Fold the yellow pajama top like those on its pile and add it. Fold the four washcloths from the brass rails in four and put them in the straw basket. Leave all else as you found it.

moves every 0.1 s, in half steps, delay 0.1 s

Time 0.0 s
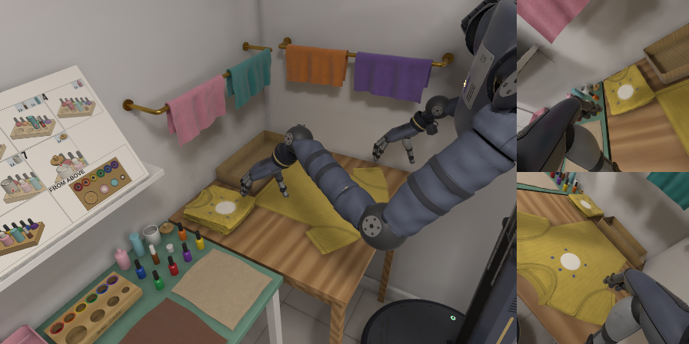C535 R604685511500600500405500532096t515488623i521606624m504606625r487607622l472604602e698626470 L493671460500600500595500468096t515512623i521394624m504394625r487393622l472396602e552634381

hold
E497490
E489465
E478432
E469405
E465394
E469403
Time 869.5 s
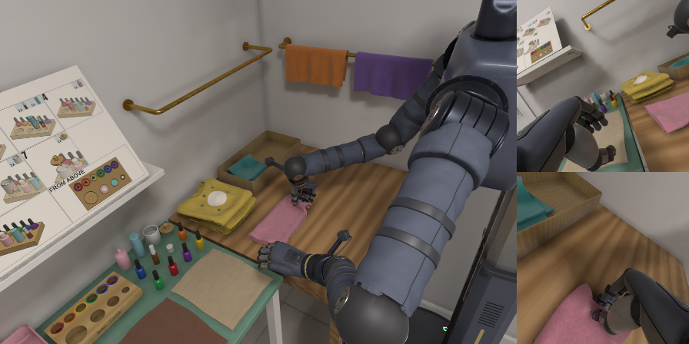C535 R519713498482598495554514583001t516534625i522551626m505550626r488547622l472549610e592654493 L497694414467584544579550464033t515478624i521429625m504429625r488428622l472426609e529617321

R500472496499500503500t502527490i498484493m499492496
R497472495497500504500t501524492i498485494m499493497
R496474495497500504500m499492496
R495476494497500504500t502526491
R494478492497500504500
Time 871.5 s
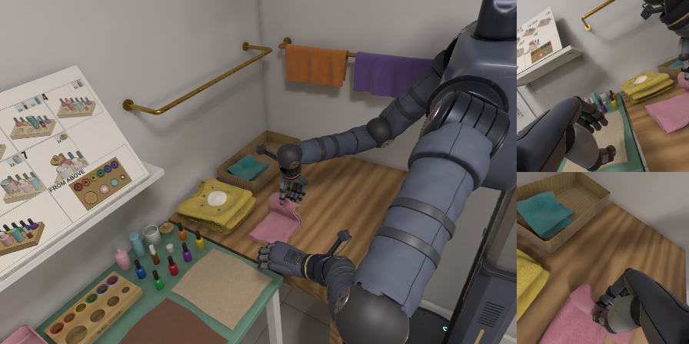C535 R506697481470594485549529582002t514533625i518551626m503550626r488547622l472549610e583648495 L497694414467584544579550464033t515478624i521429625m504429625r488428622l472426609e529617321

R485502478495500504500e485490501
R484506476495498504500e485488501
R485510478495498504500e486486502
R486514480e484486503
R486516480497500504500e484486503
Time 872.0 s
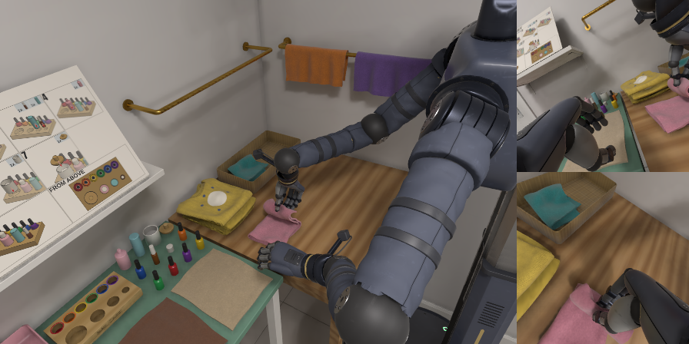C535 R503698475467592481547533581002t514533626i518551625m503549626r488547622l472549610e579645495 L497694414467584544579550464033t515478624i521429625m504429625r488428622l472426609e529617321

R486516480495500504500e486486502
R489516481495498504500e487486500
R489516481497498504500e487488495
R489518481e487490491
R488518484497500504500e485490492
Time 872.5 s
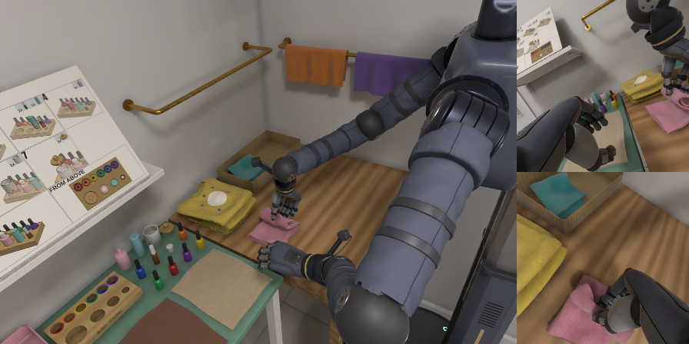C535 R499703469464591478546537581002t514533626i518551625m503549626r488547622l472549610e575641495 L497694414467584544579550464033t515478624i521429625m504429625r488428622l472426609e529617321

R488520484e486488493
R490518485e487488491
R491516486499498503500e489492490
R493514490e493492495
R497510493498500501500e494494496
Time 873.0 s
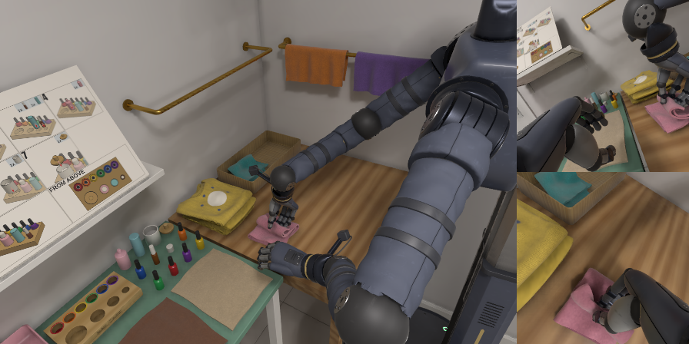C535 R496708465462590477544539581002t514533626i518551625m503549625r488547622l472549610e571638492 L497694414467584544579550464033t515478624i521429625m504429625r488428622l472426609e529617321

R498504496e497496499
Re500498500
hold
hold
Rt503526491m502494497
Rt502517494i502493497m501501499r499507501l499506501
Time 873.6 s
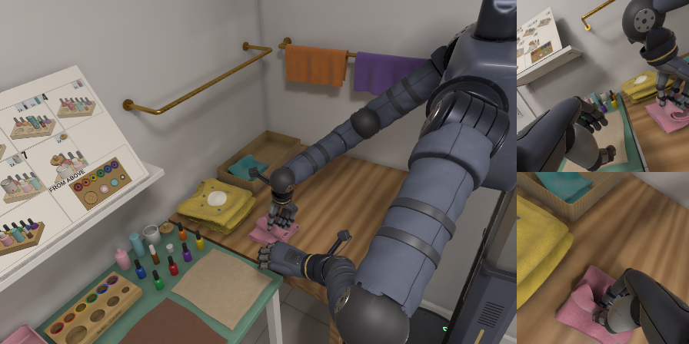C535 R495709464462589477544540580002t514533626i518551625m503549625r488547622l472549610e570637492 L497694414467584544579550464033t515478624i521429625m504429625r488428622l472426609e529617321

Rt501500498i503510501m500513500r499516501l498516501
Rt500488499i502522500m500525501r500524500l500522500
Rt500485500i501522500m500520500r501517500l501519499
Rt500487500i501516499m500512499r501509499
Rt500495500i500506499m500505499r500506499l501506499
